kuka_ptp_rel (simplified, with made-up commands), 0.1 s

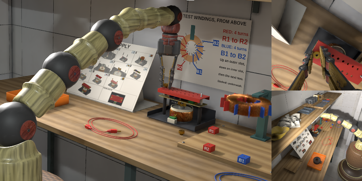R joints -4 55 1 33 0 91 153, 838 55 147, 0 0 -100, 51 -86 0, 19. Torso joints 28. Base. Camera -681 -995 585, 76 60 -25, 63 -77 6

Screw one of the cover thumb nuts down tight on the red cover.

PTP_REL {A1 0.04, A2 0.59, A3 -0.37, A4 -0.60, A5 0.10, A6 0.63, A7 0.65}
GRIP(28.8)
